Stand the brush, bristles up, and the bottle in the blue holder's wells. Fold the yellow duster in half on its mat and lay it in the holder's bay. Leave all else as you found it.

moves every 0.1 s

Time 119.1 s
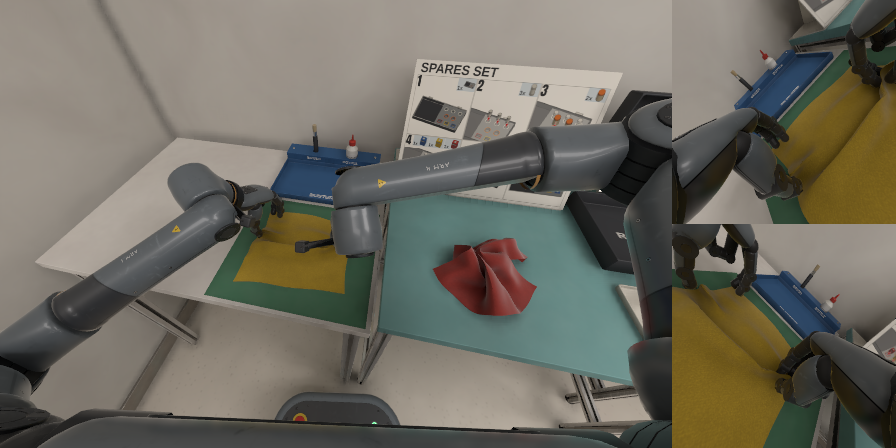C549 R508625337499600500497500600000t518544621i525559624m506560623r486543556e591539307 L464621353501600503456503410058t517490624i527416625m506417624r487459566e393594265 E502550

L513500485498493501500t500498500i500502500m500501500r500500501
L511502487498493501500t500494500i500503500m500503500r500501500
L508504491499495501500t500501500i500500499m500499500r500500501
L505506494499497500500
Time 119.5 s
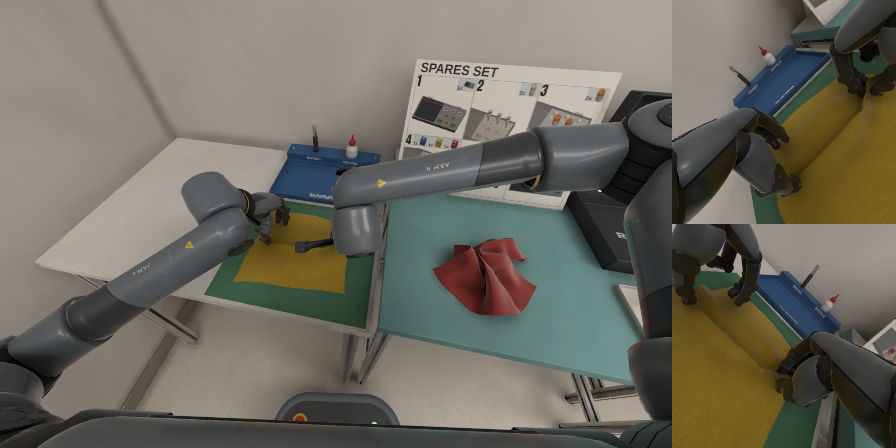C549 R508625337499600500497500600000t518544621i525559624m506560623r486543556e590539307 L469621347500600500465500407051t517486624i527419625m506419625r487460567e396597266 E502550

L501506497499499500500i500499500
L500504499
L500502500
hold
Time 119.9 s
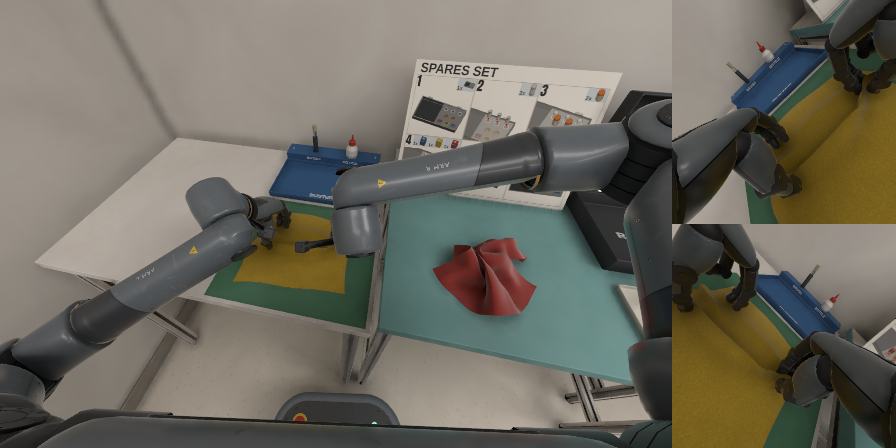C549 R508625337499600500497500600000t518544621i525559624m506560623r486543556e591539307 L469623346500600499465499406054t517488624i527418625m506418625r487460567e396598265 E502550

hold
L500501500
L498503499
L497505497
L498505498
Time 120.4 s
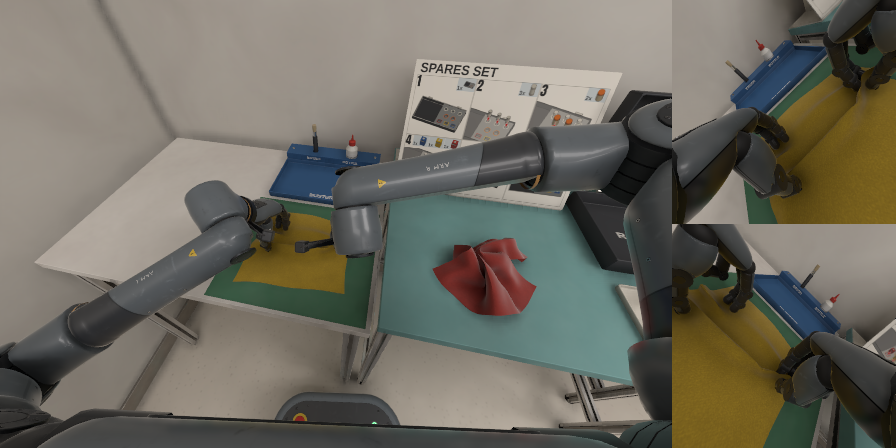C549 R508625337499600500497500600000t518544621i525559624m506560623r486543556e591539307 L469625345500600500465500406054t517488624i527417625m506418625r487460567e396598264 E502550

L499504499
L499505499
Li500501500
hold
Lt500501500
hold
Li500502500
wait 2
Lt500497500i500504500m500503500
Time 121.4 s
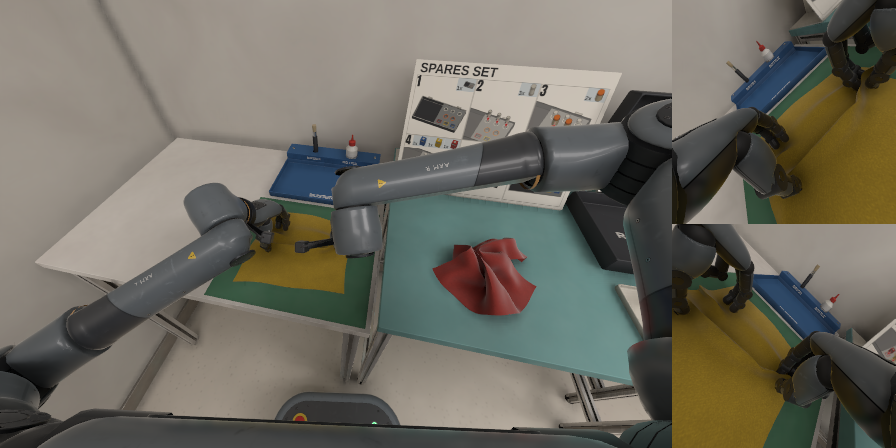C549 R508625337499600501497499600000t518544621i525559624m506560623r486543556e590539307 L469625346500600501465501406054t517488624i527417625m506418624r487460567e395598263 E502550

L498504497t500491500i499509500m500509500
L497504495t500488500i499512500m500512500
L497504494t500489500i500499500m500511500
L497505493t501494499i500505499m500502499r500500499
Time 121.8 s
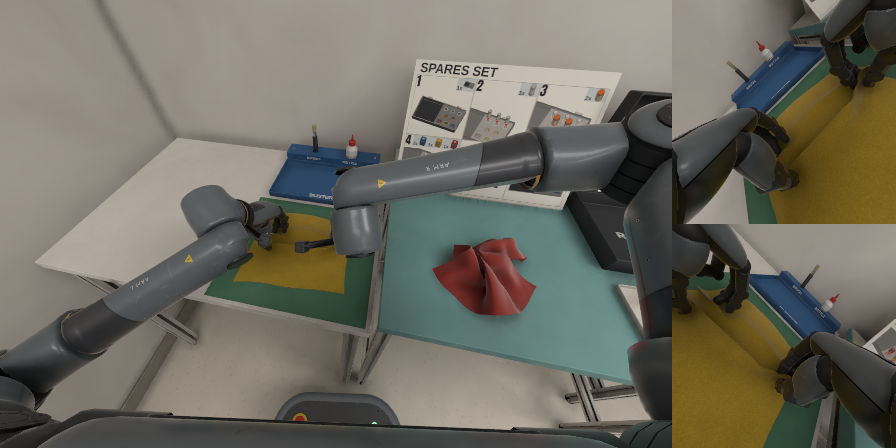C549 R508625337499600501497499600000t518544621i525559624m506560623r486543556e590539307 L468625344500600501465501406038t517478624i527418625m506430625r487459567e395598262 E502550

L497505494t502483496i499513498m500506498r500500497
L498504495t503475492i498521497m500511496
Lt502477492i498521497m500512496r500500497
Lt501484494i499517497m500510497r500500497
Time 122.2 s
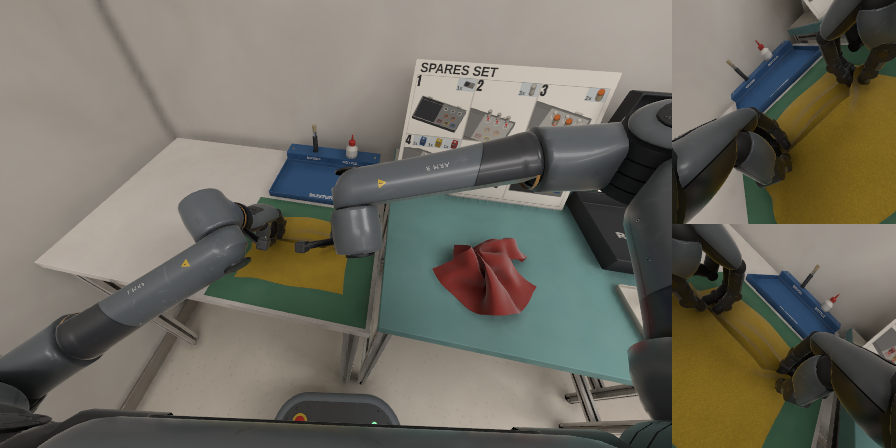C549 R508625337499600500497499600000t518543621i525559624m506560623r486543556e590539307 L468625342500600500465500406001t519455617i525434623m506440621r487459563e394597260 E502550

L499503499t500495499m500506499r500500497
Lt500501502i500505500m500503501r500500497
Lt499504503i500503500m500501501r500500497
L499504499t499506503m500501501
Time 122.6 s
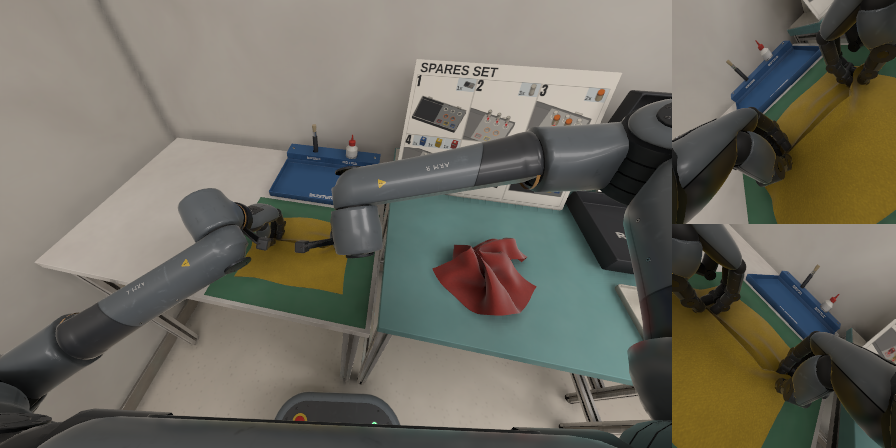C549 R508625337499600501497499600000t518543621i525559624m506560623r486543556e590539307 L468625342500600500465500406002t518457620i525436623m506441622r487459559e394597260 E502550

Lt499506503i500502500r500499497
Lt499506502m500500501r500499498
Lt499505502i500501501m500499502r500499500
Lt500504501m500499501r500500502
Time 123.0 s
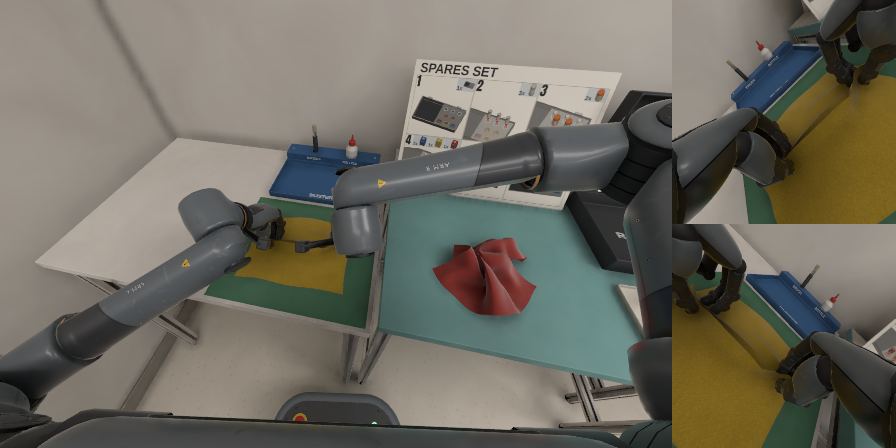C549 R508625337499600501497499600000t518543621i525559624m506560623r486543556e590539307 L468625342500600500465501406009t517464623i525436624m506441624r487458558e394598260 E502550

Lt500503501r500500503
Lr500501504
hold
Lr500501503
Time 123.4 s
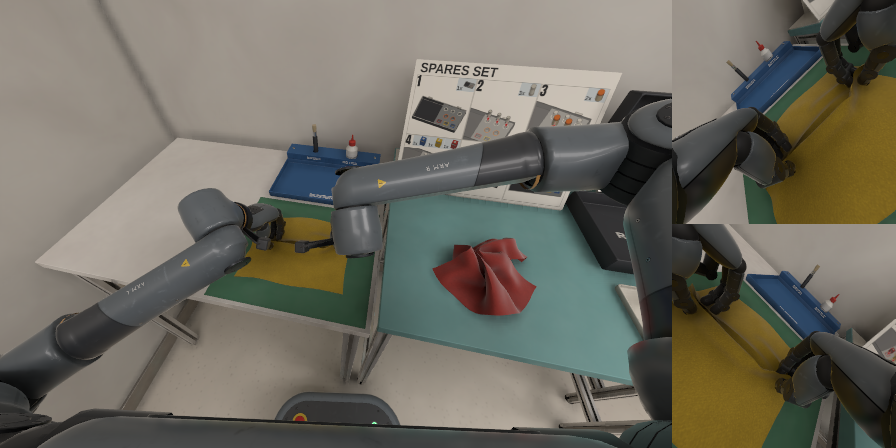C549 R508625337499600501497499600000t518544621i525559624m506560623r486543556e590539307 L468625342500600501465501406011t517466623i525436624m506441624r487459562e394598260 E502550

L499505501498500501500t500503501i500498501m500497501
L500505503495500502500t500512501i501491501m500488502r500500503
L501505505495500502500t500521501i502481501m500482501r500500503
L501505507t500522500i502480501m500482501r500500503
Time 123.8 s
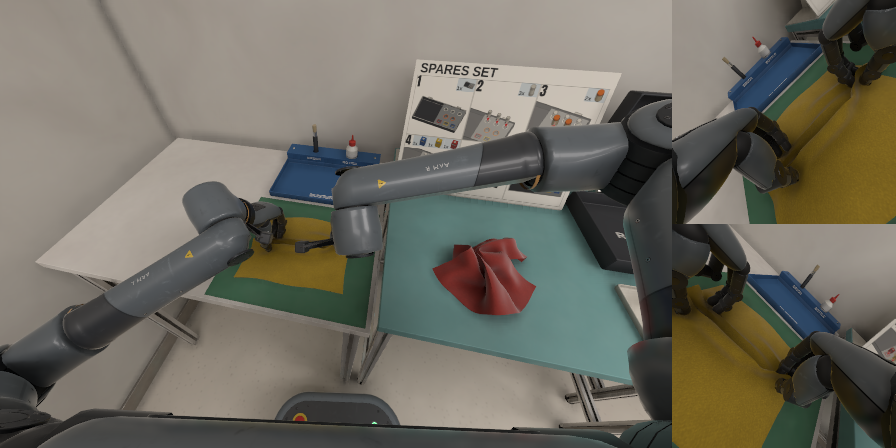C549 R508625337499600501497499600000t518543621i525559624m506560623r486543556e591539307 L468625344499600496465496406033t517481624i525433624m506431624r487460566e395597264 E502550

L502505508i502476501m500478500
L503505508i502477500m500480500
L502506507i502477499m500483499
L501506505i502479499m500489500
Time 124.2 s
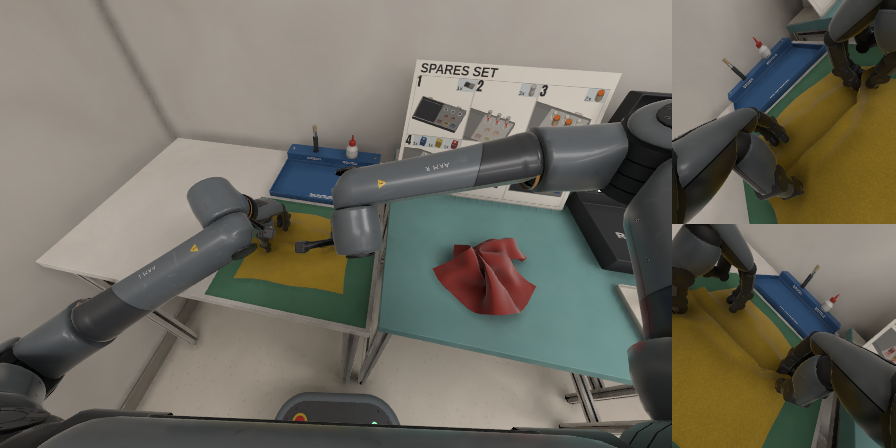C549 R508625337499600501497499600000t518544621i525559624m506560623r486543556e590539307 L469625346499600497465497406061t517492624i527418624m506411623r487460567e396598266 E502550

Li502482499m500493500
Lm500497501
Li501488499m500499501
Li501490499m500500501
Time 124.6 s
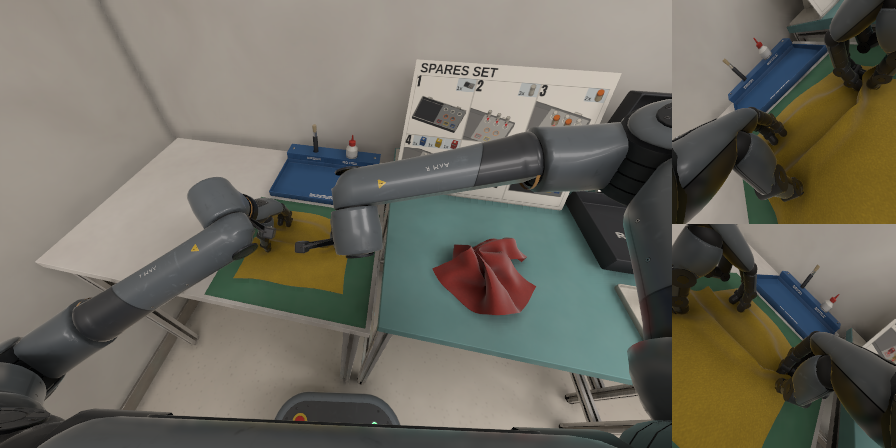C549 R508625337499600501497499600000t518544621i525559624m506560623r486543556e590539307 L469625346499600497465497406069t517492624i528404623m506410623r487460567e396598266 E502550

Li500497500m500501501
Lt500498500i500501501m500499501
Lt500486499i499512502m500506501r500500498
L499504500t501475497i498519502m500512500r500500497
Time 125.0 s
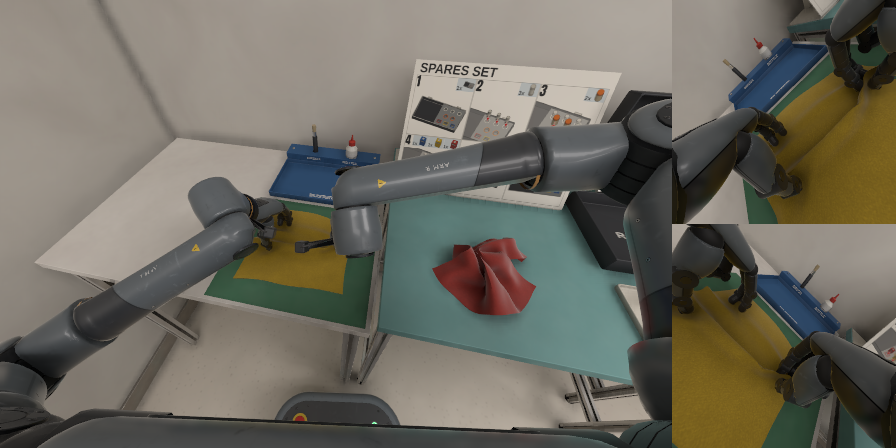C549 R508625337499600501497499600000t518543621i525559624m506560623r486543556e590539307 L469625347499600498465497406058t517484623i528406624m506412624r487460566e396598266 E502550

L499503499t502472495i498522501m500515499r500500497
L499501498t501483496i498520499m500513498r500500497
L499498497498499501500t500497499m500506499r500500497
L499494498499498500500t499503502i499510499m500505501r500500497
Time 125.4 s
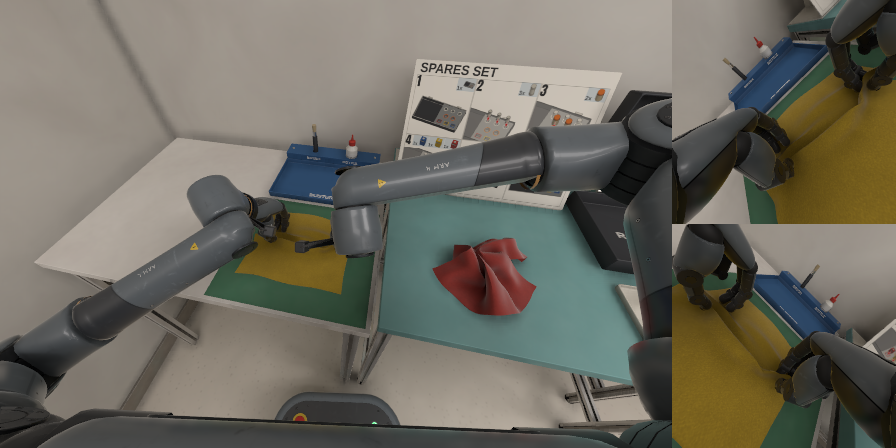C549 R508625337499600500497500600000t518544621i525559624m506559623r486543556e591539307 L469624346499600496466496406021t518464620i526427624m506427623r487460562e396597266 E502550

L500491499501498500500t499519504i500498500m500497502r500500505
L500492499501499500500t499523503i501491501m500490502
R500500500 L500502500499500500500t499522502i501488501m500487501
L500506501499501500500r500500501
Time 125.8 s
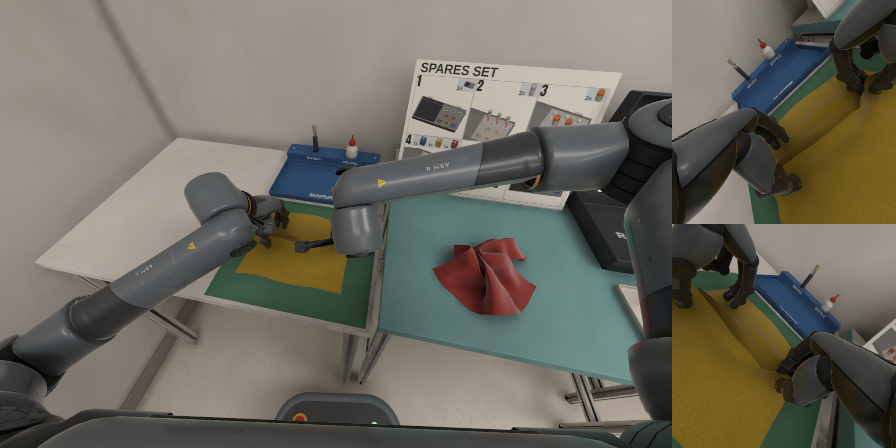C549 R508625337499600500497500600000t518543621i525559624m506559623r486543556e591539307 L469623346499600496467496406054t517488624i527417625m506417625r487460567e396597266 E502550

Lt500506500
hold
hold
L500501500
L500505500
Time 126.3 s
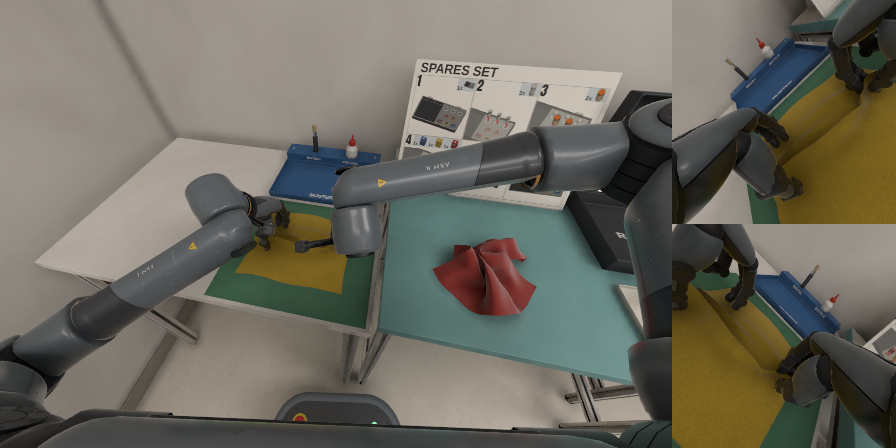C549 R508625337499600500497500600000t518544621i525559624m506559623r486543556e591539307 L469623346499600497467496406060t517492624i527416625m506415625r487460567e396597266 E502550

L500508500
L500507500
L500506499
hold
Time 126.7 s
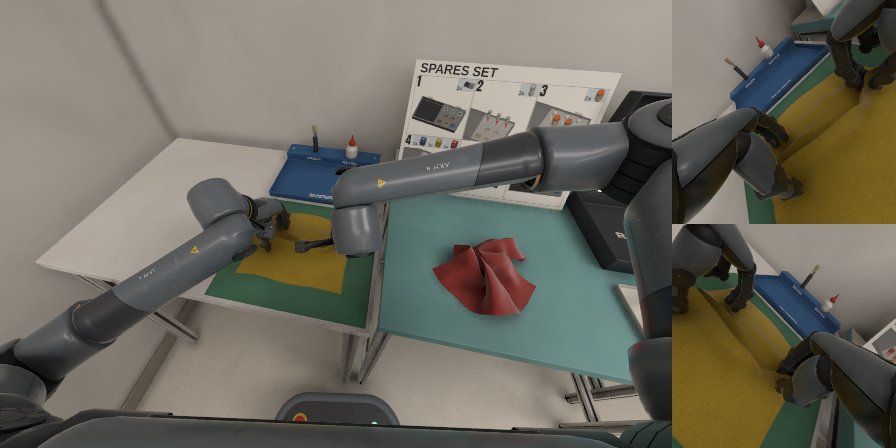C549 R508625337499600501497499600000t518543621i525559624m506559623r486543556e590539307 L469625346499600498467498406060t517492624i527416625m506416625r487460567e396598265 E502550

Li500499500m500499500
hold
L500505500
Li500498500
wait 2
Lt500504500i501494500m500494500
L500504500t500509500i501486499m500487500
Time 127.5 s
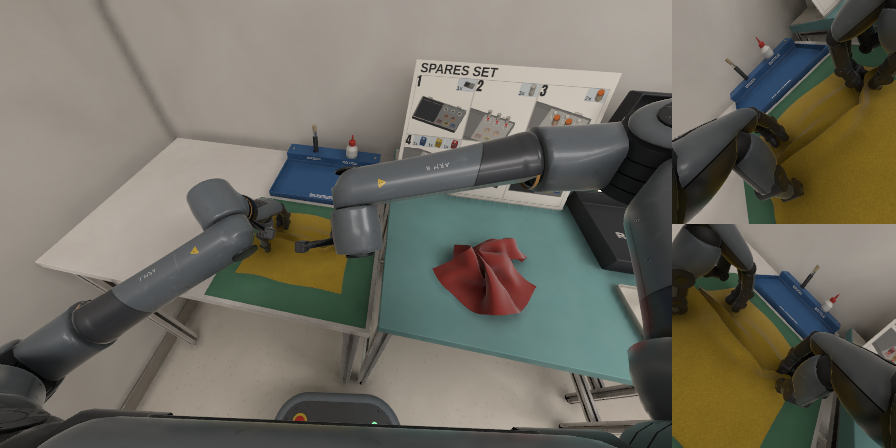C549 R508625337499600501497499600000t518543621i525559624m506559623r486543556e591539307 L469625346499600498467498406063t517494624i527415625m506413624r487460567e396598265 E502550

Lt500514500i502479498m500479499
Lt500516498i503473495m500474498
L500504501t500512498i502481495m500473497
Li500497500m500475497
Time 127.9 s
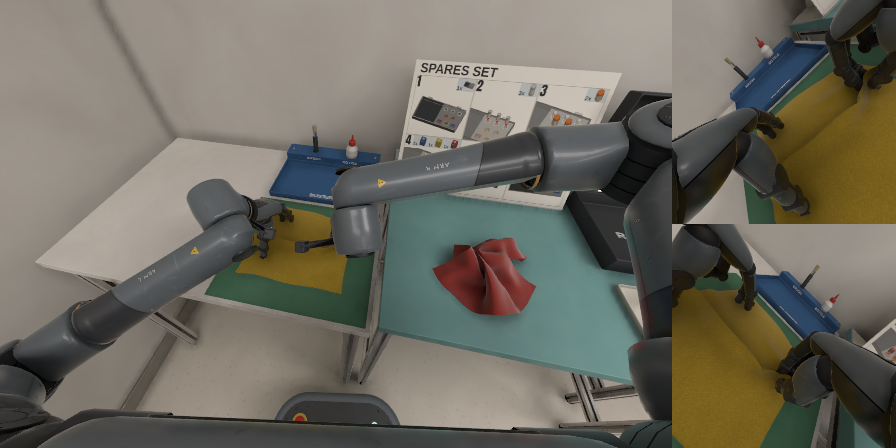C549 R508625337499600501497499600000t518543621i525559624m506559623r486543556e590539307 L469625346499600498467498406096t516512622i530387620m506389623r487460567e396598265 E502550

Li500504502m500484497
Li499506503
Lm500498500
L500503500i500503501m500507502
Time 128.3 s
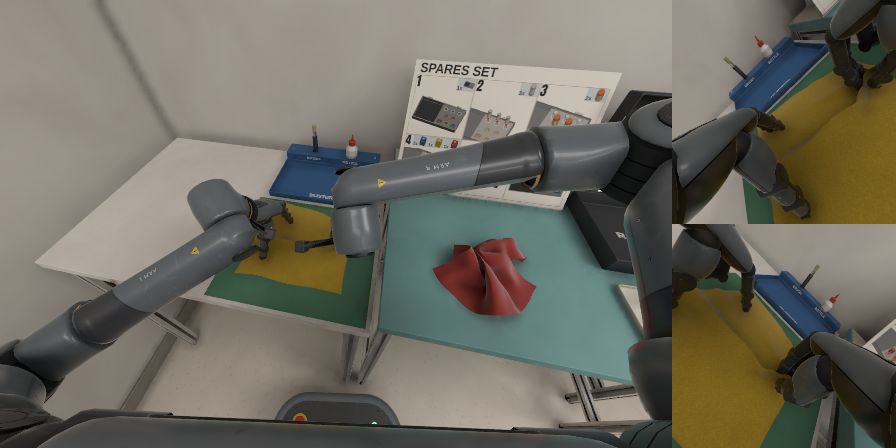C549 R508625337499600500497500600000t518544621i525559624m506559623r486543556e591539307 L469625346499600497467497406096t516513622i529392623m506379621r487460567e396598265 E502550

Li500503501m500513503
Lm500512503
Li500503501m500512502
L499504499m500512503
L499505498i500503501m500513503
L499505498m500513503
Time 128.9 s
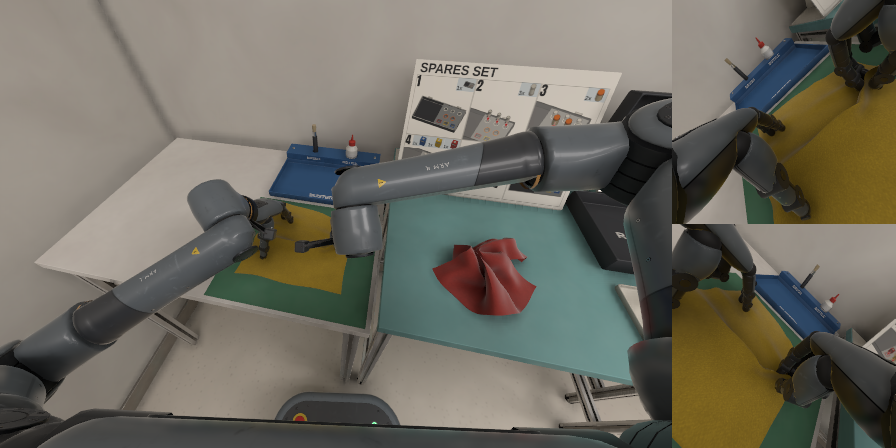C549 R508625337499600500497500600000t518544621i525559624m506559623r486543556e590539307 L469625346499600499466498406096t516513622i529394623m506387623r487460567e396598265 E502550

Lm500514503
Lm500514503
Lm500515503
Li500501500m500515503
Lm500516502
L499505498m500516502
L499503498i500498500m500516502
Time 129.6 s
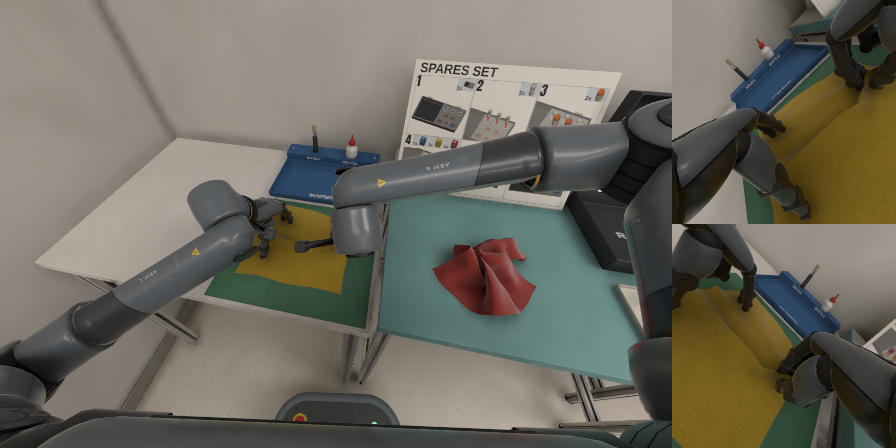C549 R508625337499600500497500600000t518544621i525559624m506559623r486543556e590539307 L469625346499600499466499406096t516513622i529396624m506392624r487460567e396598265 E502550

L499501498m500515503
L499498500
L500496502
L501493503m500505501
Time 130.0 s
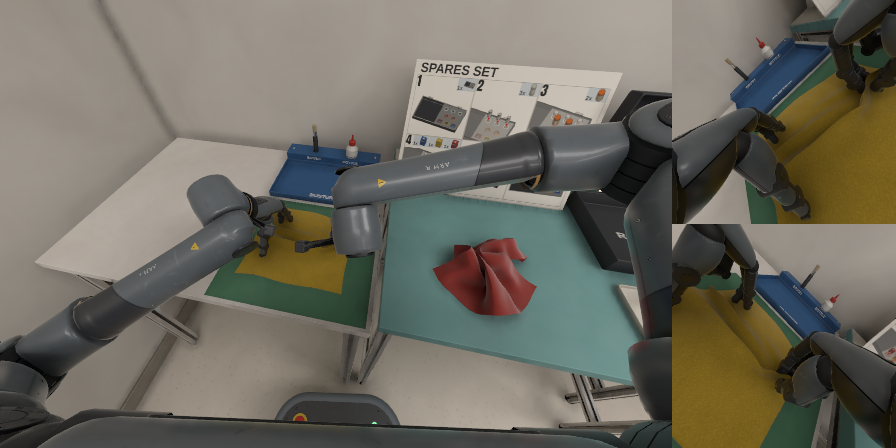C549 R508625337499600500497500600000t518544621i525559624m506559623r486543556e591539307 L469623347499600497467497406096t516513622i529394624m506405627r487460567e396598266 E502550

L501492504m500495499
L501493504m500489498
L501496504m500489498
hold
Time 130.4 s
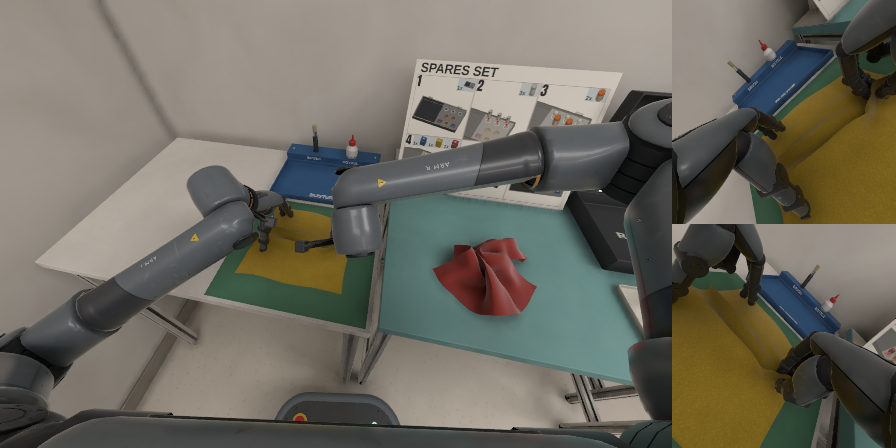C549 R508625337499600500497500600000t518544621i525559624m506559623r486543556e591539307 L469621348499600496467496406096t516513622i529394624m506395625r487460567e397597269 E502550

L500499500
hold
hold
L500499500
L500498501501500499500
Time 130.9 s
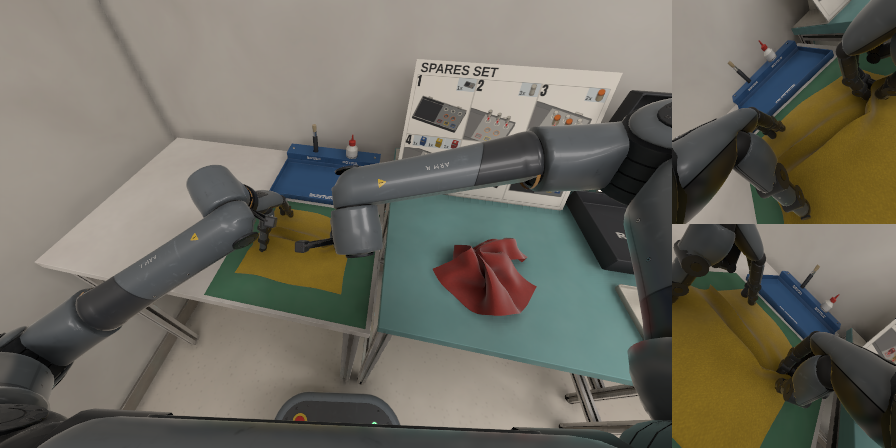C549 R508625337499600500497500600000t518544621i525559624m506559623r486543556e591539307 L469621348499600496467496406096t516513622i529394624m506393625r487460567e397597269 E502550

L501497501502500499500
L501497501502500500500
hold
hold
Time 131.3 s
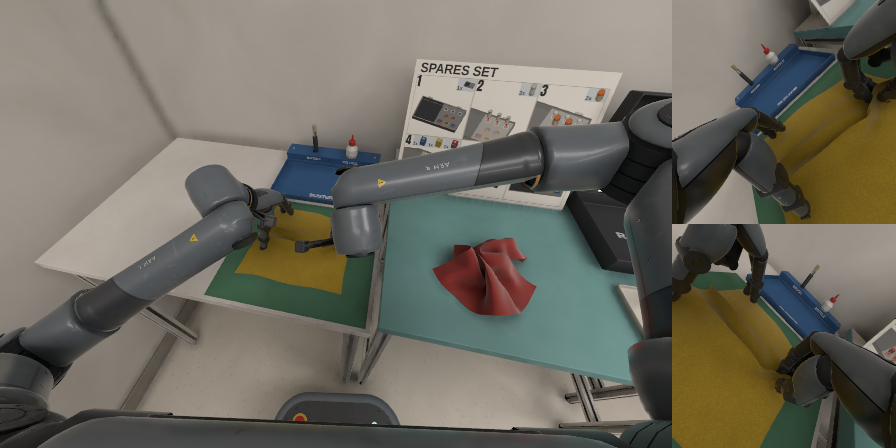C549 R508625337499600500497500600000t518544621i525559624m506559623r486543556e591539307 L470620349499600499467499406096t516513622i529394624m506393625r487460567e397597269 E502550

hold
L500501501500496500500t500495502i500505501m500506500
L501503502500493499500t500489502i499510501m500511500
L502504501500495500500t500488502i499512501m500512500
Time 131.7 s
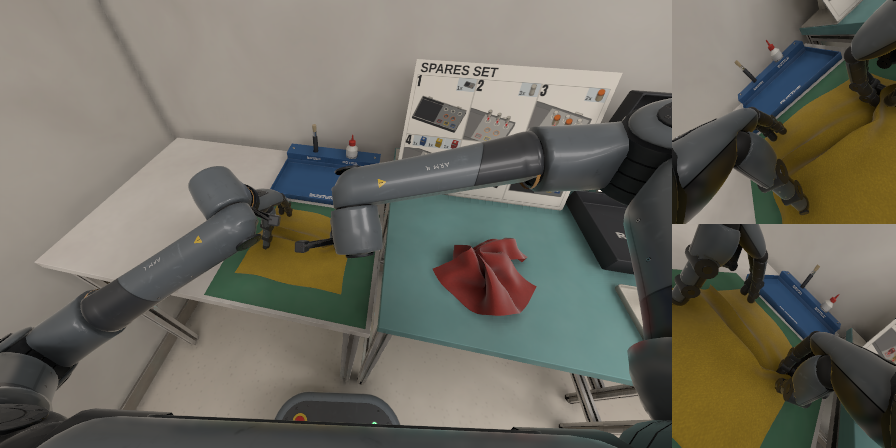C549 R508625337499600500497500600000t518544621i525559624m506559623r486543556e591539307 L470620349500600499473499404088t516506623i528403625m506402625r487460567e398598269 E502550

L501504500t500489501i499512500m500512500
L500502500500500500500i499511500m500512500
L500501500i499511500m500512500
Lt500497498i499511500m500512500
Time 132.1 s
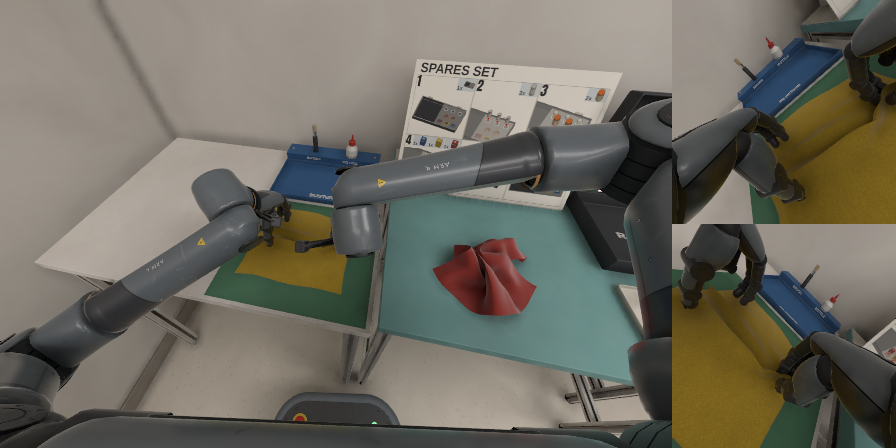C549 R508625337499600500497500600000t518544621i525559624m506559623r486543556e591539307 L470621349500600499473499404064t517497624i527417625m506417625r487460567e398599269 E502550

Lt500493499i499511500m500512500
Lt500491500i499512500m500512500
Lt500489500i499512500m500512500
Lt500489500i499506500m500505500
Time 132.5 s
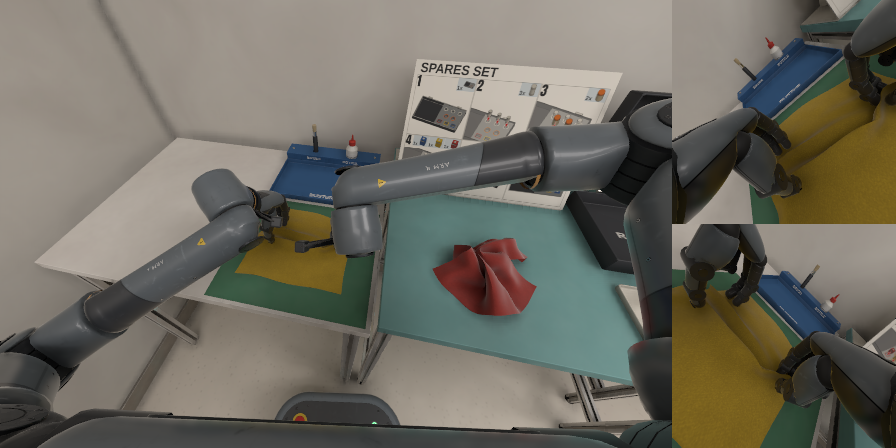C549 R508625337499600500497500600000t518544621i525559624m506559623r486543556e591539307 L470621349500600499473499404037t517486624i525432625m506432625r487460567e399599269 E502550

Lt500489500i500505500m500504500
Lt500489500m500502500
Lt500498499i500503499m500503499
Lt501489497i499507498m500507498r500500498
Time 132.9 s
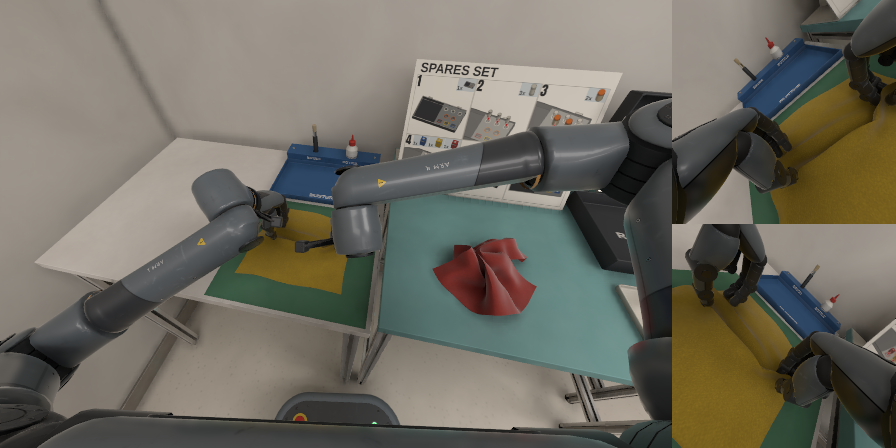C549 R508625337499600500497500600000t518544621i525559624m506559623r486543556e591539307 L470621349500600499473499404024t517476623i525436624m506435624r487460567e398599269 E502550

L501502501t500504500i501492500m500492500r500499500
L502506503t500508501i501487501m500487501r500500501
L502509504r500500501
L501509505
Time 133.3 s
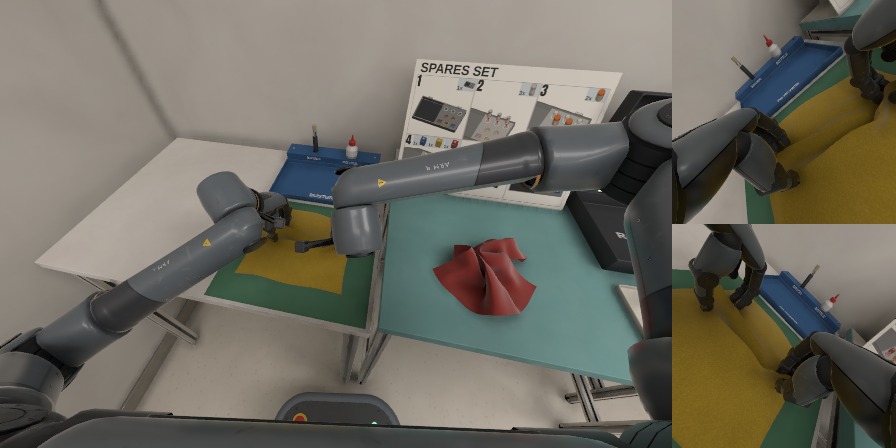C549 R508625337499600500497500600000t518544621i525559624m506559623r486543556e590539307 L471624351500600498473498404040t517481624i526425625m506424625r487460567e399599269 E502550

L500505504i500498500
L500502502
hold
Li500497500
Li500496500
hold
Li500496500
hold
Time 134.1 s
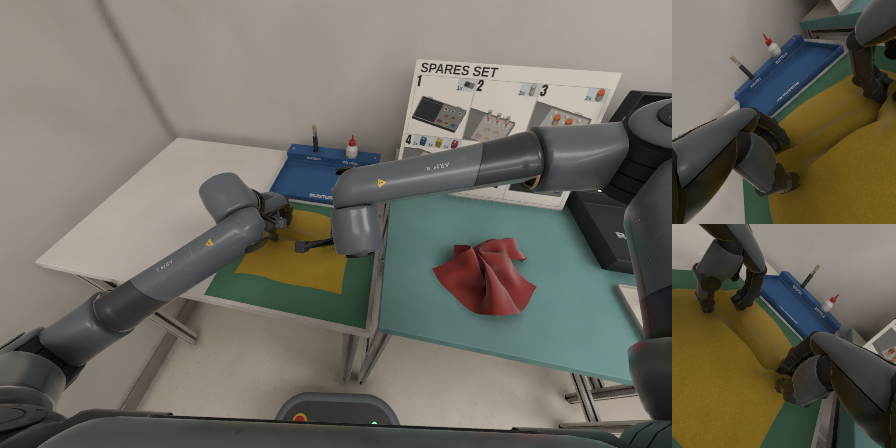C549 R508625337499600500497500600000t518544621i525559624m506559623r486543556e591539307 L471625351500600499473499404042t517483624i526424624m506424625r487460567e400600270 E502550

hold
L499500497505500499500t500494500i500504501m500505500
L498499493511499498500t500488500i499511501m500511500
L497499491510499498500i499512500
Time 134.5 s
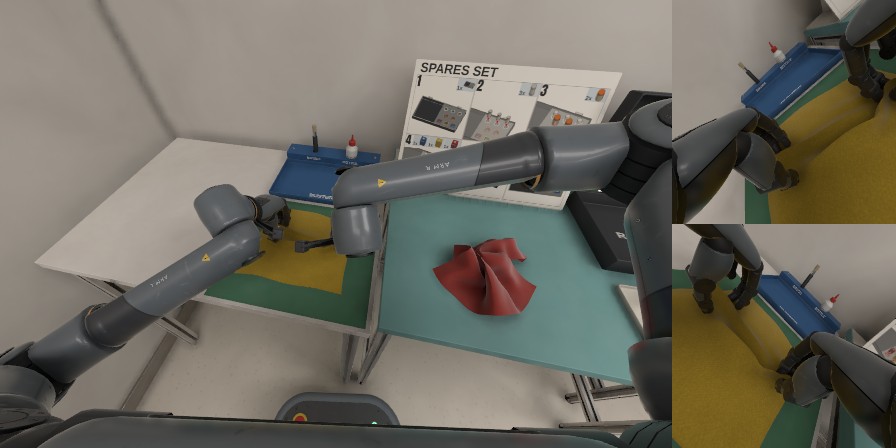C549 R508625337499600500497500600000t518543621i525559624m506559623r486543556e591539307 L470624350502600509474509404029t517477624i526431625m506432625r487460567e398600265 E502550

L498501492507500499500t500492498i500503499m500503499
L499502496t501481495i499508497m500508497r500500497
Lt503473490i499512496m500513495
Lt503475491i499513497r500500497
